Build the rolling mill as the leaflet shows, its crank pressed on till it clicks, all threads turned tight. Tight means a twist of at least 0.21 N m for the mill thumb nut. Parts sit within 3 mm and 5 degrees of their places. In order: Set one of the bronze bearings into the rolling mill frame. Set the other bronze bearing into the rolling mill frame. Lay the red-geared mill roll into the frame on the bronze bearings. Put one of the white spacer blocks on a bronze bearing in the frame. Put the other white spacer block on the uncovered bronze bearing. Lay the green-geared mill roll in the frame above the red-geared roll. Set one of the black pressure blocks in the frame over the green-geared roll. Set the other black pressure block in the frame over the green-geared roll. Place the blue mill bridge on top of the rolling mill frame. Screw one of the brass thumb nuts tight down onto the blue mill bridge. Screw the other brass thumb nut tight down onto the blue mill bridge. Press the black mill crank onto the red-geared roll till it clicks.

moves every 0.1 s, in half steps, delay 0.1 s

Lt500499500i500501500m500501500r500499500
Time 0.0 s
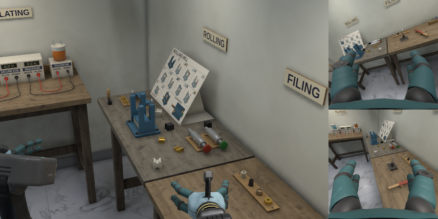C526 R519650445496529596600501504112t519434631i519566631m481566631r481434631e525706367 L398665504589515543536537414112t519566631i519434631m481434631r481566631e297702448

R508500511497502500500 L496510510497500503500t500488500i500512500m500512500r500488500
R523500528489506500500 L491526528491500508500
R544510553480512500500 L483550554486498517500t500489500i500511500m500511500r500489500
R562522574470516501500 L477572576479498524500t500489500i500511500m500511500r500489500
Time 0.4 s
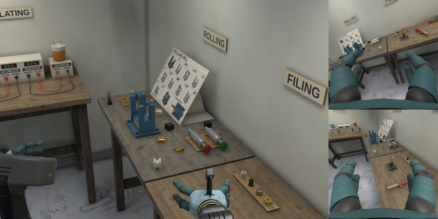C526 R521650448498533594600501502112t519434631i519566631m481566631r481434631e527702367 L397668507588519543534535413093t519554631i519445631m481445631r481555631e296700449

R573538588466520503500 L471588593474498528500t500489500i500511500m500511500r500489500
R577552595462522501500e537434528 L467596603472498531500t500489500i500511500m500511500r500489500e504458538
R577564595462524501500e535436538 L464598606473496532500t500489500i500511500m500511500r500489500
R575570592462524501500e534442543 L466596602473496532500t500489500i500511500m500511500r500489500
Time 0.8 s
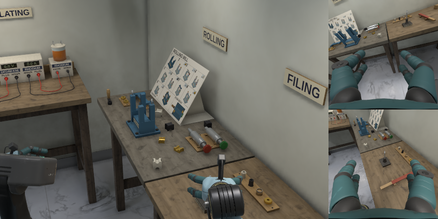C526 R533658462507551586600502491112t519434631i519566631m481566631r481434631e533692370 L393683522584538539530528409069t519542631i519457631m481457631r481544631e296694453

R573572588466520500500e530454541 L473586589476498530500t500500499i500501500m500501500r500499500
R572572584476516498500 L480570571480498525500t500488498i500518497m500518497r500482497
R570572579486510500500 L487548547487498518500t500497500i500505500m500505500r500495500
R569572578 L493526524i500505500m500505500r500495500
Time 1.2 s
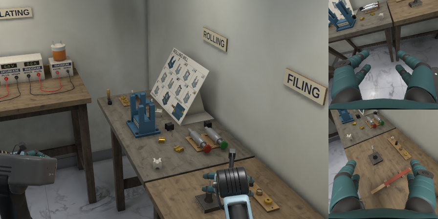C526 R545669476513564576598501482112t519434631i519566631m481566631r481434631e537685377 L389695535577553534527521406047t519532630i519469631m481469631r481531631e303699462

R563564570
R552552558 L499502501499500501500
R537536540
R520520523
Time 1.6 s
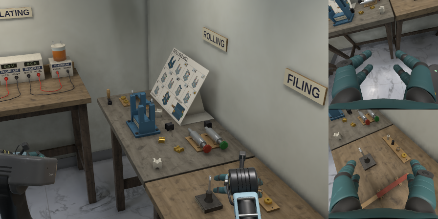C526 R553678486514565575598501481112t519434631i519566631m481566631r481434631e538683380 L389697536576555534527520406050t519533631i519467631m481467631r481533631e304699464

hold
hold
R500498500
hold
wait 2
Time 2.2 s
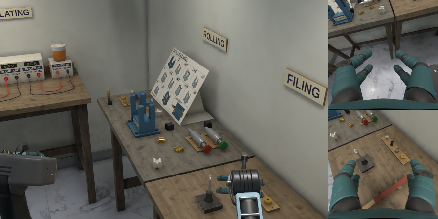C526 R555679487514564575598501481112t519434631i519566631m481566631r481434631e538683380 L389697536576555534527520406050t519533631i519467631m481467631r481533631e304699464

hold
R499496496 L497498497
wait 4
R499494499 L499496499
R499484499e501488504 L499484499e500484500
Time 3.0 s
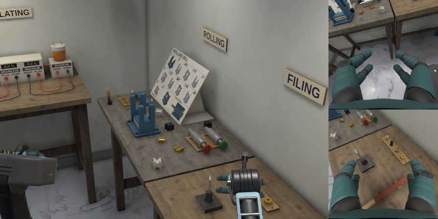C526 R555679487514564575598500481112t519434631i519566631m481566631r481434631e538683380 L388696536576555534527520406050t519533631i519467631m481467631r481533631e303699464

R499468499e501472504 L499470499e500468500
R499452499e500454503 L499452499e500452500
R499436499e501442504 L500438497e501442501
R499426499e503436506 L499426499e501438504
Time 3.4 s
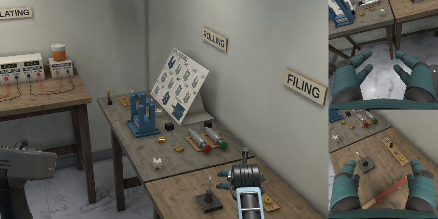C526 R555673487514564575598501481112t519434631i519566631m481566631r481434631e538677381 L388690536576555534527520406050t519533631i519467631m481467631r481533631e303693464

R499432499e501438504 L499432499e501440504
R499438499e501442504 L499438499e503444503
R499442499e500444500 L499442499e500444500
R499442499e500442500 L499442499e500444500
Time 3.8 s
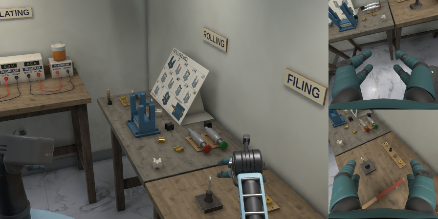C526 R555663487514564575598501481112t519434631i519566631m481566631r481434631e539668381 L388680536576555534527520406050t519533631i519467631m481467631r481533631e304684464

R499442499e500444500 L499442499e500444500
R499442496e500444500 L499442499e500444500
R499442499e500444500 L499444499e500444500
R499444499e500444500 L500444497e500444500
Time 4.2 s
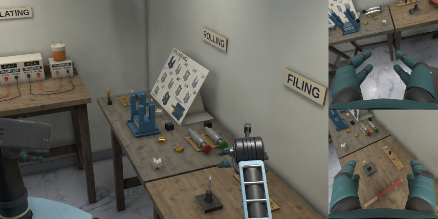C526 R555654487514564575598501481112t519434631i519566631m481566631r481434631e538659381 L388671536576555534527520406050t519533631i519467631m481467631r481533631e304675464

R499444499e500444500 L500444497e500446500
R499450499e499446499 L499450499e500448497
R500462497e499454496 L499464499e499454496
Le499472496
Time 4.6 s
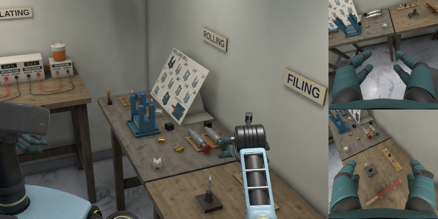C526 R555646487514564575598501481112t519434631i519566631m481566631r481434631e538651381 L389663536576555534527520406050t519533631i519467631m481467631r481533631e304666464

hold
hold
hold
hold
R497498497 B501502496
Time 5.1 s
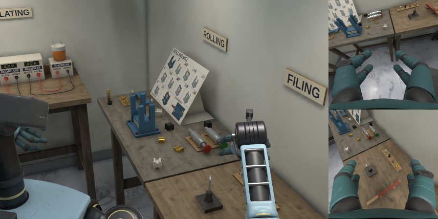C526 R555645487514564575598501481112t519434631i519566631m481566631r481434631e538649380 L389663536576555534527520406050t519533631i519467631m481467631r481533631e303665463

B504506489
B507512479
B511517469
L494500500 B514522460
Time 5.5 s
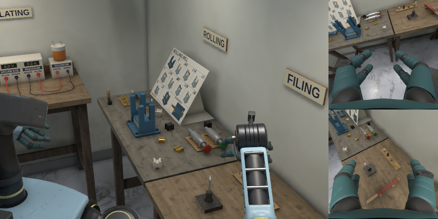C526 R556645482518564574597501476112t519434631i519566631m481566631r481434631e533649377 L393662541578555530522520405050t519533631i519467631m481467631r481533631e304665473

B518527451
B520531443
B523535436
B526538431
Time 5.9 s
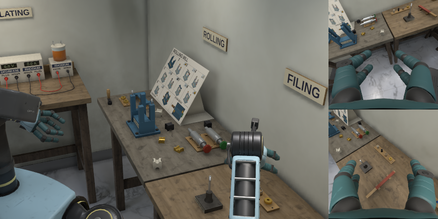C526 R557645469530564571592501461112t519434631i519566631m481566631r481434631e518649369 L405662553582555517507520402050t519533631i519467631m481467631r481533631e306665500

B528541425
B530542421
B531544418
B532545416
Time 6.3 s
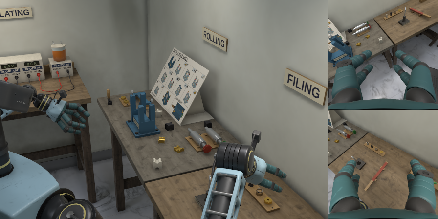C526 R555645451545564562581501441112t519434631i519566631m481566631r481434631e495649362 L426662566583555498485520403050t519533631i519467631m481467631r481533631e318665537

B532545415
B532545415
B531544417
B529543420
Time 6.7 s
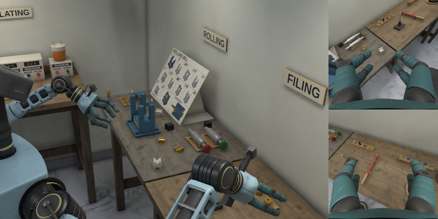C526 R549645432559564549564500423112t519434631i519566631m481566631r481434631e469649360 L451663575580555478461520410050t519533631i519467631m481467631r481533631e340665573

B528541424
B526538429
B524535435
B521532442
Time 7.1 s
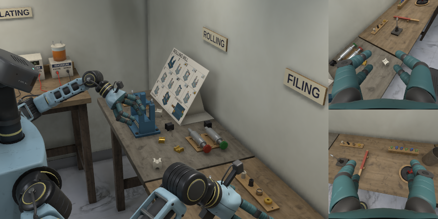C526 R539645418568564536546500411112t519434631i519566631m481566631r481434631e446649363 L474663578574555461443520420050t519533631i519467631m481467631r481533631e364665599

B518528449
B515523458
B512518467
B508513477
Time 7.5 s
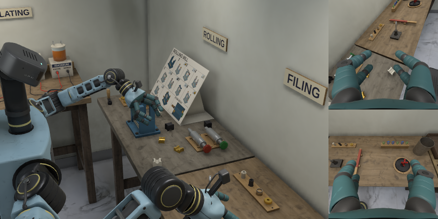C526 R533645410572564527535500406112t519434631i519566631m481566631r481434631e433649368 L488663577568555452434520428050t519533631i519467631m481467631r481533631e382665612

B504507486
hold
hold
hold
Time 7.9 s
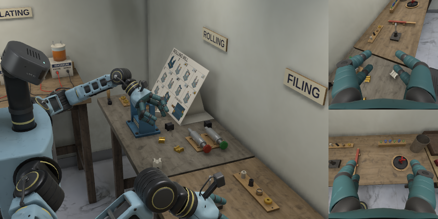C526 R531645408572564525532500405112t519434631i519566631m481566631r481434631e430649369 L491662576567555451432520429050t519533631i519467631m481467631r481533631e385665614

hold
hold
hold
hold
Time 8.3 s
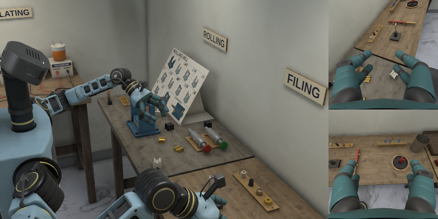C526 R531645408572564525532500405112t519434631i519566631m481566631r481434631e431649369 L491662576567555451432520429050t519533631i519467631m481467631r481533631e385665614

hold
L506512517503500506500
L517526537504498513500
L531540565507498521500
L539552585508496528500
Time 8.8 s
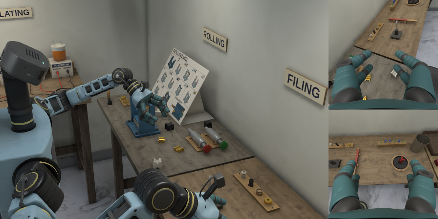C526 R531645408572564525532501405112t519434631i519566631m481566631r481434631e431649369 L493666581564559452431517429050t519533631i519467631m481467631r481533631e389665613

L546558601511496531500
L548564605511496534500
L550570605513496535500
L552578598513494535500
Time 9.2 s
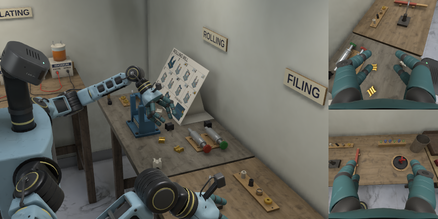C526 R531645408572564525532500405112t519434631i519566631m481566631r481434631e431649369 L501676597554572456430509429050t519533631i519467631m481467631r481533631e401665611

L551588579514494534500
L544592558513494533500
L534584531510496524500
L523570511507496516500
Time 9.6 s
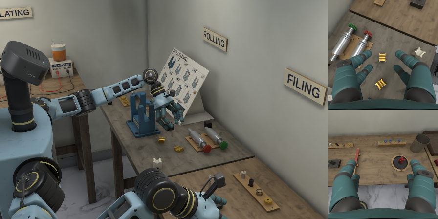C526 R531645408572564525532500405112t519434631i519566631m481566631r481434631e431649369 L508689607541582461431500428050t519533631i519467631m481467631r481533631e415662605

L513546501
hold
hold
L497502500503500500500
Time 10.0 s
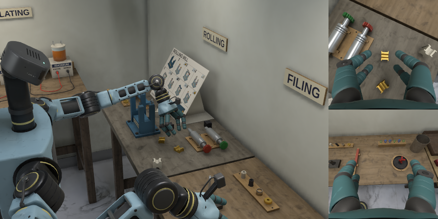C526 R531645408572564525532501405112t519434631i519566631m481566631r481434631e430649369 L510695607539584463431499427050t519533631i519467631m481467631r481533631e417663604

hold
hold
hold
L503514494500502500500
L509530492500506500500
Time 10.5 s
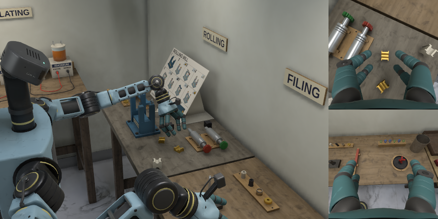C526 R531645408572564525532501405112t519434631i519566631m481566631r481434631e431649369 L510695607539585464431500427050t519533631i519467631m481467631r481533631e417663604

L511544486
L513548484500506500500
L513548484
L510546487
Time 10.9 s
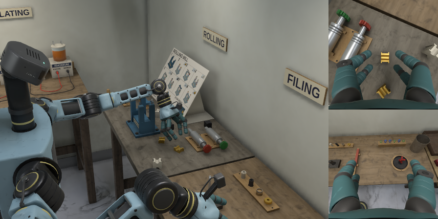C526 R531645408572564525532501405112t519434631i519566631m481566631r481434631e431649369 L512702605537585462429500430050t519533631i519467631m481467631r481533631e419665601

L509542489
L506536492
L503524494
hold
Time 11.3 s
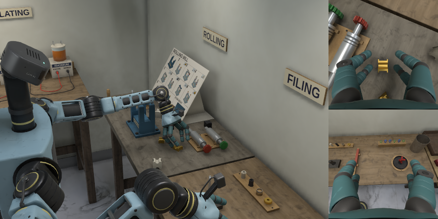C526 R531645408572564525532501405112t519434631i519566631m481566631r481434631e431649369 L513708604537585462429500430050t519533631i519467631m481467631r481533631e421667600

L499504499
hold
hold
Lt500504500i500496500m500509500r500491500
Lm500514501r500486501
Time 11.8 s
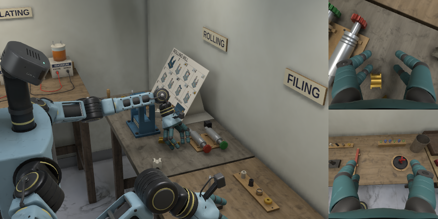C526 R531645408572564525532501405112t519434631i519566631m481566631r481434631e431649369 L514710603537585462429500430050t519533631i519467631m481467631r481532631e421667599

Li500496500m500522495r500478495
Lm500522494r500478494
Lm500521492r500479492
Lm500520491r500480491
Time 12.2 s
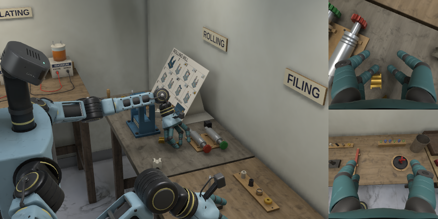C526 R531645408572564525532501405112t519434631i519566631m481566631r481434631e431649369 L514710603537585462429500430057t519537631i519464631m481489628r481511628e421667599

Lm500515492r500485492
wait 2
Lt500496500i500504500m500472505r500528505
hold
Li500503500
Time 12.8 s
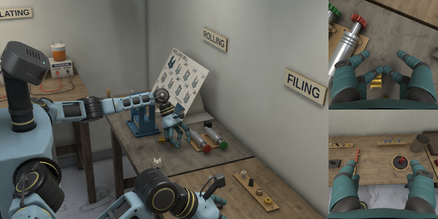C526 R531645408572564525532501405112t519434631i519566631m481566631r481434631e431649369 L514710603537585462429500430055t519535631i519465631m481487628r481513628e421667599

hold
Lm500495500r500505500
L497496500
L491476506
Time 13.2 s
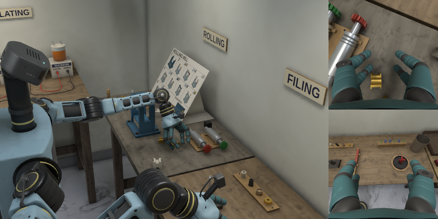C526 R531645408572564525532501405112t519434631i519566631m481566631r481434631e431649369 L514710603537585462429500430051t519533631i519466631m481467631r481533631e421667599

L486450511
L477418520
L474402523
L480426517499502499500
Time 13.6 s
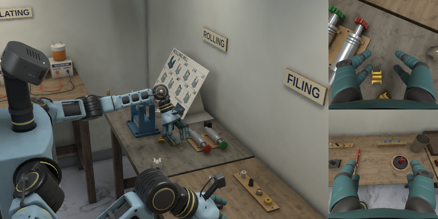C526 R531645408572564525532501405112t519434631i519566631m481566631r481434631e431649369 L512702605537585463429500430051t519533631i519466631m481467631r481533631e419664602

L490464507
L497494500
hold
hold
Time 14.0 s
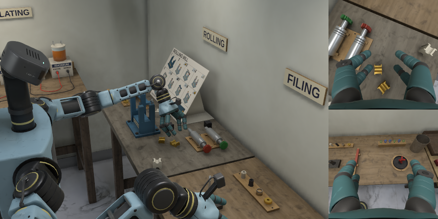C526 R531645408572564525532501405112t519434631i519566631m481566631r481434631e431649369 L510695607537585462428500430051t519533631i519466631m481467631r481533631e419662603

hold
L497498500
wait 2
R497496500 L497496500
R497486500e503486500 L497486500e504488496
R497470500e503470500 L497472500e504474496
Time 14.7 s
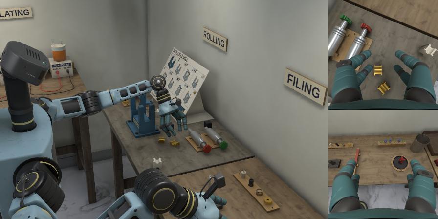C526 R531645408572564525532501405112t519434631i519566631m481566631r481434631e431649369 L510695607537585462428500430051t519533631i519466631m481467631r481533631e419662603

R497454500e503452500 L497454500e504454496
R497438500e503440500 L497440500e504440499
R497424500e507432501 L497424500e504432499
R499422501e507430501 L497424500e504430499
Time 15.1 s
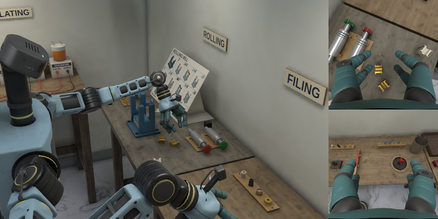C526 R531638408572564525532501405112t519434631i519566631m481566631r481434631e431641369 L511688606537584462428500431051t519533631i519466631m481467631r481533631e419654603

R499426501e506432500 L497426500e504432499
R499430501e504434501 L499432501e504432499
R497436500e501436501 L499436501e504434499
R497438500e500436500 L497438500e504436499
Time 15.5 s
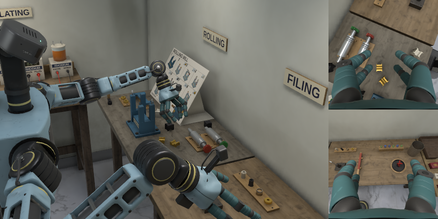C526 R531626408572564525532501405112t519434631i519566631m481566631r481434631e431631369 L511677607537585462428500430051t519533631i519466631m481467631r481533631e419643603

R497438500e500436500 L497438500e503436497
R497434500e503434500 L497434500e504436499
R496436501e503438500 L497438500e504438499
R496446501e499440499 L497446500e503442497
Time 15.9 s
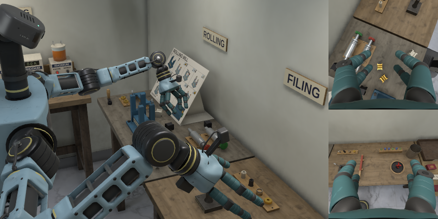C526 R531617408572564525532501405112t519434631i519566631m481566631r481434631e431621369 L511667607537585462428500430051t519533631i519466631m481467631r481533631e419634603

R499462501e496452499 L497462500e501454499
R497478500
hold
hold
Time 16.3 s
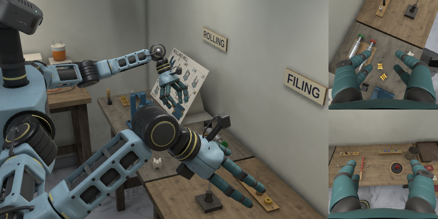C526 R531611408572564525532501405112t519434631i519566631m481566631r481434631e430615369 L511662607537584462428500430051t519533631i519466631m481467631r481533631e419628603

hold
hold
B506501502
B518503506
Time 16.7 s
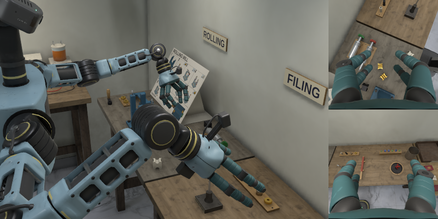C526 R531611408572564525533501405112t519434631i519566631m481566631r481434631e431615369 L511661607537584462428500430051t519533631i519466631m481467631r481533631e419628603

B529505509
B533506510
B527505509
R497498503 B514502505
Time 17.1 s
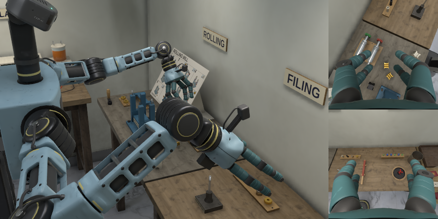C526 R546612419571565527535500406112t519434631i519566631m481566631r481434631e445615376 L520663617538585462430499428051t519533631i519466631m481467631r481533631e427628610

hold
L480484489501500499500
hold
hold
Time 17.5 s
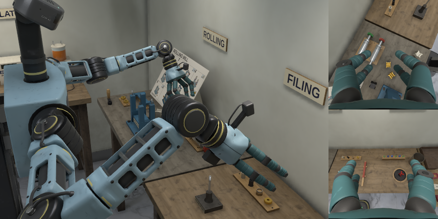C526 R543610418572564527535501406112t519434631i519566631m481566631r481434631e445615377 L517660616539584463430501428051t519533631i519466631m481467631r481533631e426628610

hold
hold
hold
hold
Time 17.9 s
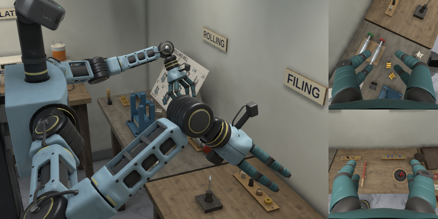C526 R546611419571564527535500406112t519434631i519566631m481566631r481434631e446615377 L519662617538585463430500428051t519533631i519466631m481467631r481533631e427628610

L493496499
hold
hold
hold
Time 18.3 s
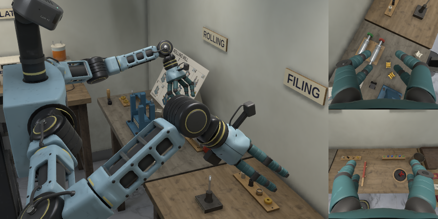C526 R545611419572564527535501406112t519434631i519566631m481566631r481434631e446615377 L519661617538585463430500428051t519533631i519466631m481467631r481533631e427628610

hold
L487516501501500501500
L477536503503500503500
L465566507506500506500
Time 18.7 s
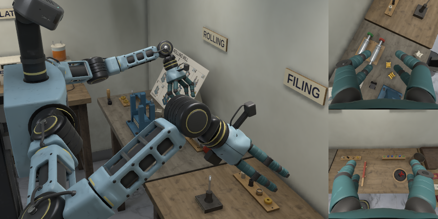C526 R545611419572564527535501406112t519434631i519566631m481566631r481434631e446615377 L518663617538585463430500428051t519533631i519466631m481467631r481533631e426629610

L455586511507500507500
L448602513508500509500
L448610510508502509500
L456610504508502509500
